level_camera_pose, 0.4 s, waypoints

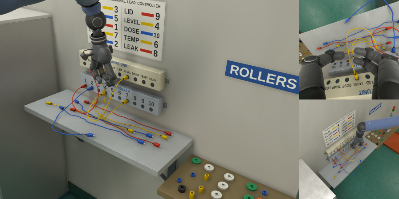R -161 473 1123, 11 99 8, -58 0 81, 23, tips 0 -23 158, 15 22 160, -15 22 160. Base. Camera 697, 2 43 90, 100 -5 0
R460618531511599508442500581023t500500500i500500500m500500500 B500500500

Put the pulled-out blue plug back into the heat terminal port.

R440646511512599499485503599023i500501500
